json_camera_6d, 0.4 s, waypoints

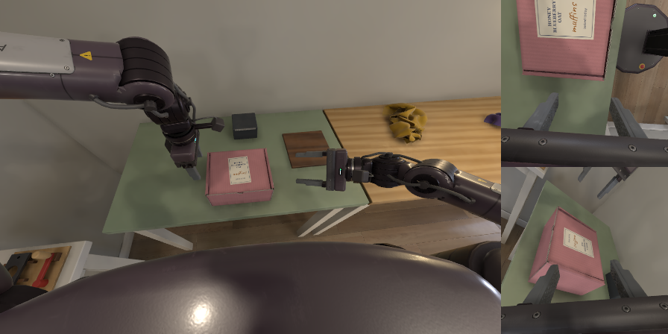R 150 4 505, -89 -3 45, -7 -97 -21, 70. L -158 -7 495, 1 54 84, 9 84 -54, 70. Base. Head -6 57. Camera 648, 0 -54 -84
{"right": {"position": [0.150, 0.004, 0.505], "rotation": [-0.441, 0.222, -0.870, -0.074, -0.975, -0.211], "gripper": 0.070}, "left": {"position": [-0.158, -0.007, 0.495], "rotation": [0.996, -0.083, 0.045, 0.094, 0.838, -0.537], "gripper": 0.070}, "base": [0.000, 0.000, 0.000], "head": [-0.098, 1.000]}

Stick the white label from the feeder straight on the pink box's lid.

{"right": {"position": [0.150, 0.005, 0.505], "rotation": [-0.440, 0.221, -0.870, -0.074, -0.975, -0.211], "gripper": 0.070}, "left": {"position": [-0.224, -0.016, 0.459], "rotation": [0.996, -0.078, 0.053, 0.094, 0.838, -0.537], "gripper": 0.070}, "base": [0.000, 0.000, 0.000], "head": [-0.097, 1.000]}
